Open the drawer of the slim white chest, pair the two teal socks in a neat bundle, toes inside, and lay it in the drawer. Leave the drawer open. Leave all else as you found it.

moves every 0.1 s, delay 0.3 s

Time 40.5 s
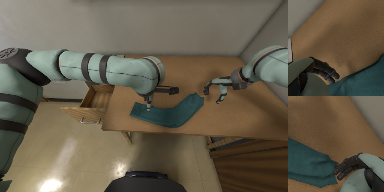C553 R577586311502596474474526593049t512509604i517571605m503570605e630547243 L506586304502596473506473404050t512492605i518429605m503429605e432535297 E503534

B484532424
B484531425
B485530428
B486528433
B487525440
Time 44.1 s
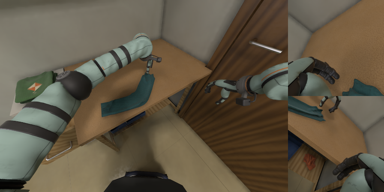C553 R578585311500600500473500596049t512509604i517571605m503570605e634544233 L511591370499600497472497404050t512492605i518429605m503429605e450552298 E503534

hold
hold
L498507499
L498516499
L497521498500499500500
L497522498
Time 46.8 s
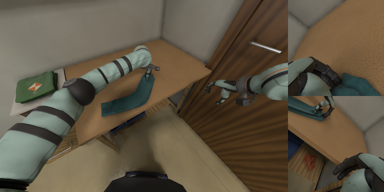C553 R578586311500600500473500596049t512509604i517571605m503570605e634544233 L510603370499600497473497404036t512492604i518442606m503446605e450558297 E503534

Li500504500m500505500
Li500504500m500505500
Li500505500m500505500
Lm500505500
Li500505500m500506500
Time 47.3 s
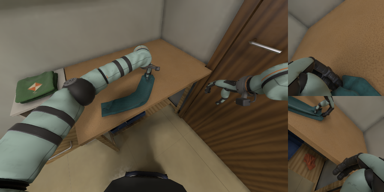C553 R578586311500600500473500596049t512509604i517571605m503570605e634544233 L510603370499600497473497404027t512492604i517451605m503453605e450558297 E503534

Li500505500
Li500505499
Lt501495501
Lt501486499i500505498m500504498
Lt502479498i499507497m501505497
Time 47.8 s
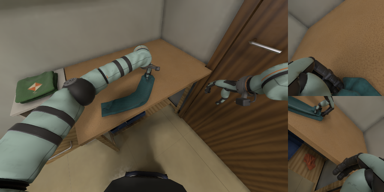C553 R578586311500600500473500596049t512509604i517571605m503570605e634544233 L510603370499600497473497404021t512492604i518457606m503460606e450558297 E503534

Lt503473495i499509495m501507496
Lt503476495
Lm500503498
Lt502479495i499507496
Lt502479495
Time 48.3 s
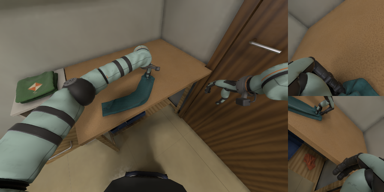C553 R578585311500600500473500596049t512509604i517571605m503570605e634544233 L510603370499600497473497404005t512483604i517466602m504465604e450558298 E503534

hold
Lt502479494
L497496498
L494485494501502500500
L490472487502505499500
L485461480502508499500
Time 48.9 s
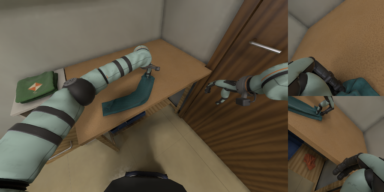C553 R578586311500600500473500596049t512509604i517571605m503570605e634544233 L510603370499600497473497404003t512481604i518465603m504465604e450558298 E503534

L481459474501511499500
L476466469501513499500t502480495
L473474464500515500500e455491492
L471480462499517500500
L470487461498518500500
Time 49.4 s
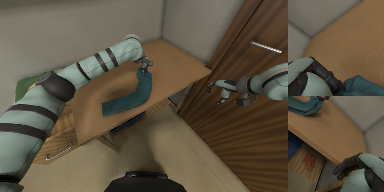C553 R578585310500600500473500596049t512509604i517571605m503570605e634544232 L503587361500600501459501409003t513480604i518464603m504465604e435554298 E503534

R500498499500500500500 L469494459498518500500t501480494
L469501459499518500500
L470508460499518500500
L471514462498517500500
L473518465498516500500
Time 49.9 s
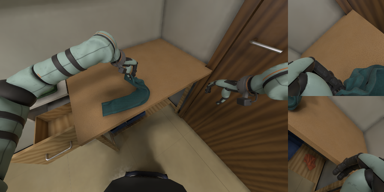C553 R578585310500600500473500596049t512509604i517571605m503570605e634543232 L487580340500600501433501426002t514479604i518463604m504464604e409551290 E503534

L478522470499514500500
L482525476499511501500
L486524481499508501500
L489520485499506500500
L493514490499505500500t500482495i498508496m500502499
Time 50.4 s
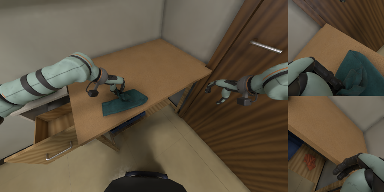C553 R578585310500600500473500596049t512509604i517571605m503570605e634543232 L473590322500600501414501448002t515479604i518463604m504464604e390556276 E503534

Lt499489498i500498500m499493501
L499500498t498496500i501484503m499481503
Lt497500500i499486501m499478503
Li498482500m500484500
Li498490499m500493499
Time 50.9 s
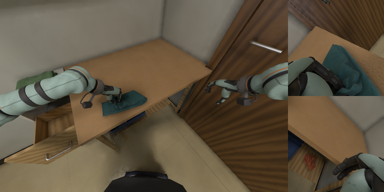C553 R578585311500600500473500596049t512509604i517571605m503570605e634544232 L469598317500600500410500456004t515477604i519460605m504461605e385560270 E503534

Li499495500m500499499
hold
hold
hold
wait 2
L501499500
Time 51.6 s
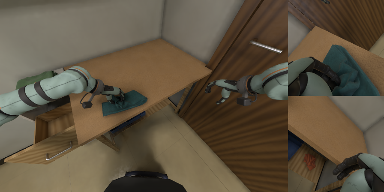C553 R578585311500600500473500596049t512509604i517571605m503570605e634544232 L469598316500600500410500456022t512478604i517443605m503443606e385559270 E503534

hold
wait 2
L490495494
L481489489t500502500i501498500m500498500
R499498498 L483478490t500503500i501497500m500497500
L492469495500499500500t500502500i500498500m500498500
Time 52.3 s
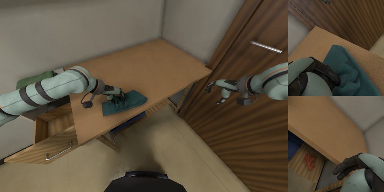C553 R578585310500600500473500596049t512509604i517571605m503570605e634544232 L469598316500600500410500456022t512478604i517443605m503443606e386560270 E503534

L514475507499495501500t500504500i500496500m500496500
L535487517498491502500t500502500i500498500m500498500
L545496522498489502500t501505500i500495500m500495500
L548501522499489502500t501502500i500498500m500498500
L547503522499488503500t500505500i500496500m500496500
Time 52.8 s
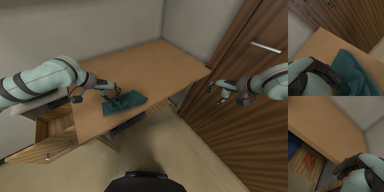C553 R578585311500600500473500596049t512509604i517571605m503570605e634544233 L468588316499600499413499451029t512481604i518440605m503440606e383552268 E503534

L545503521499488503500t500502500i500499500m500499500
L537502516500491502500t500504500i500497500m500497500
L526502511501494501500
L512501505501496500500
L503499501
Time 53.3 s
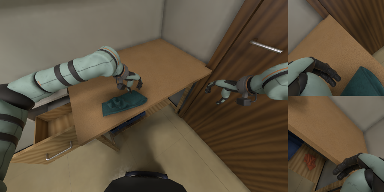C553 R578585310500600500473500596049t512509604i517571605m503570605e634543232 L493589328494600494425492434037t513486604i518436605m503436606e407554289 E503534

hold
hold
L498508497
L497517496
L496522495
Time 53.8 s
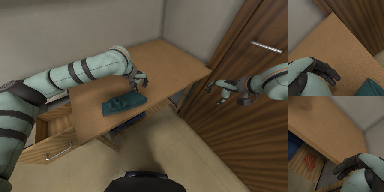C553 R578585310500600500473500596049t512509604i517571605m503570605e634543232 L498590330494600494428492431041t513488604i518434605m503434606e415554292 E503534

L496524495
L497519497
L498512498
hold
L499501499
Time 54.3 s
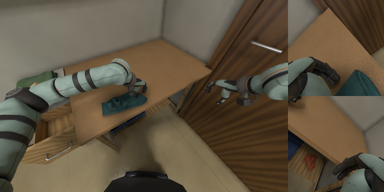C553 R578585310500600500473500596049t512509604i517571605m503570605e634543232 L497600328494600494428492431041t513488604i518434605m503434606e413560290 E503534

hold
Lt500497500i500503500m500504499
Lt500495500i500505500m500506499
Li500505500
Li500505500m500505500
Lt500495500i500505500m500504500
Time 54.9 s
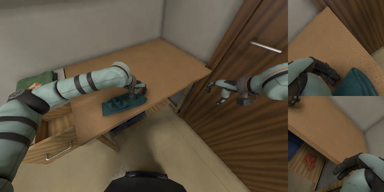C553 R578585310500600500473500596049t512509604i517571605m503570605e634544233 L497602329494600494428492431040t513487604i518434605m503434606e413562290 E503534

Li500505500m500504500
Lt501500500i500505500m500504500
Lt501500500i500505500m500504500
Lt501500500i500505500m500504500
Lt500499500i500505500m500504500
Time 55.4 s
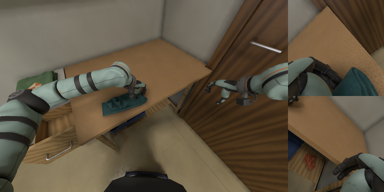C553 R578585311500600500473500596049t512509604i517571605m503570605e634544233 L497602329494600494428491431031t512486604i518442605m503442605e413562290 E503534

Lt500499500i500506500m500504500
Li500506500m500504500
Li500506500m500504500
Li500506500m500505500
Li500506499m500505500
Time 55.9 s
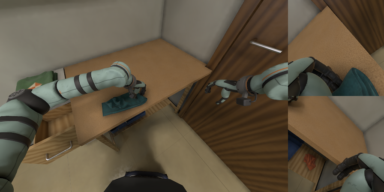C553 R578585311500600500473500596049t512509604i517571605m503570605e634544233 L497602329494600494428491431025t513487604i518449606m503448605e413562290 E503534

Li500507498m500505500
Li500507498m500505500
Li500504499m500505500
Li500503499m500505500
Lt500495500i499500500m500502500
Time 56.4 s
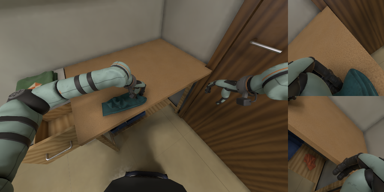C553 R578585310500600500473500596049t512509604i517571605m503570605e634544233 L497602329494600494428491431018t513487604i518457605m503455605e413562290 E503534

Lt501487498i499504498m501503498
Lt501479496i499508496m501505497
Lt502475494i498511494m501506496
Lm500505498
Li500510495
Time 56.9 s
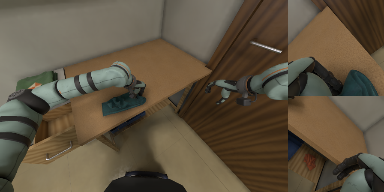C553 R578585310500600500473500596049t512509604i517571605m503570605e634544233 L497602329494600494428491431012t513486604i517462604m503460605e413562290 E503534

Lt502480495m500504499
Lt502478494m501506498
hold
Lt502477494
L497495499501501499500
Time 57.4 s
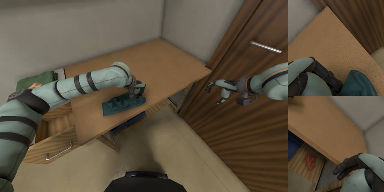C553 R578585311500600500473500596049t512509604i517571605m503570605e634544233 L497602328494600494428492431004t512480604i517464603m503463604e413562290 E503534

L494485497502502497500
L488473495503503496500
L482464491504505496500
L474465486503508497500t502478493
L465472483501511498500e468489479
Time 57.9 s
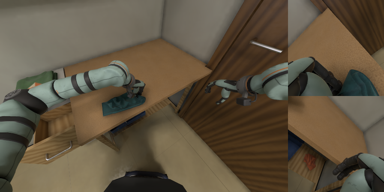C553 R578585310500600500473500596049t512509604i517571605m503570605e634544232 L495600328496600495427494432003t513479605i517464603m504463605e410561289 E503534

L460482482500513499500
L458492481500514500500
L457501480499513500500
L458509480499513500500
L462515482499512500500
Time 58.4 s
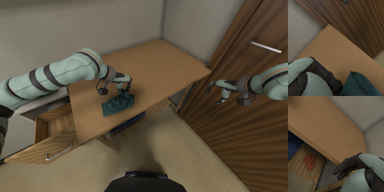C553 R578585310500600500473500596049t512509604i517571605m503570605e634544232 L480585321500600501417500444003t513478605i517463604m504463605e394553280 E503534

L469520485499510500500
L476521489499508501500
L484519492500505501500
L491512495t501480494i499507496m500503497
L496504498500501500500t500488497i500496500m500493499
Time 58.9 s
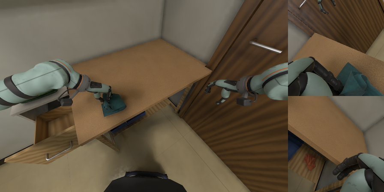C553 R578585311500600500473500596049t512509604i517571605m503570605e634544233 L459591312501600500406501465003t513478605i517463604m504463605e379552262 E503534

L499499499t499497499i501484502m500483500
Lt499501500i502482502m500486501
Li501483500m501484500
Li500490500m500492501
Li500497500m500496500
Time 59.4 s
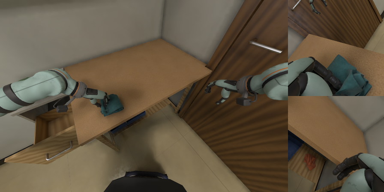C553 R578585311500600500473500596049t512509604i517571605m503570605e634544233 L454597310501600500405501470006t513475604i517457605m503456604e376553257 E503534

hold
Li500502500
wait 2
L500499499
hold
Li500499500m500499500
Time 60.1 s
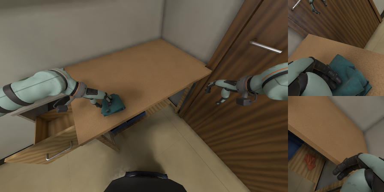C553 R578585311500600500473500596049t512509604i517571605m503570605e634544233 L455597310500600500405500469022t512478605i518443605m503443605e376553257 E503534

L500491499t500506500i500494500m500494500
L500478499t500503500i500496500m500496500
L501472499500496500500t500505500i500495500m500495500
L502475500500490500500t500504500i500495500m500495500
L503483500500485500500t501505500i500495500m500495500
L503492500500483500500t501505500i500495500m500494500
L503498500500482500500t500505500m500497500
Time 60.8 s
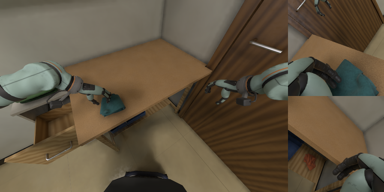C553 R578585310500600500473500596049t512509604i517571605m503570605e634544233 L455588310500600500406500465031t512482605i518438605m503438605e376549258 E503534

L503499500500482500500t500504500i500497500m500496500
L503499501500482500500t500505500i500496500m500497500
L503499500500482500500t500504500m500496500
L503499500500482500500t500505500i500495500m500496500
L503499500500482500500t500504500i500497500m500496500
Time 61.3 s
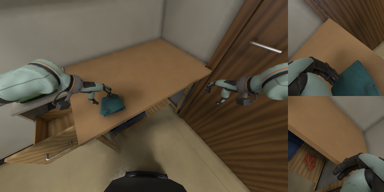C553 R578585311500600500473500596049t512509604i517571605m503570605e634544233 L457586311500600500423500436045t513489605i518432605m503432605e376544257 E503534

L503499500500482500500t500505500i500495500m500496500
L503499500500482500500t500504500
L503499500501482500500t500505500i500495500m500495500
L503499499500482500500m500498500
L503499500500482500500t500505500i500495500m500494500
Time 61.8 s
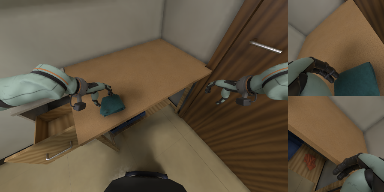C553 R578585311500600500473500596049t512509604i517571605m503570605e634544233 L458586312500600500450500414057t513495605i518426605m503426605e378544261 E503534

L504499500500482500500m500499500
L503499500500482500500t500505500i500495500m500494500
L503499500500482500500m500498500
L503499500500482500500t500505500i500495500m500493500
L503499500500482500500t500503500i500497500m500498500
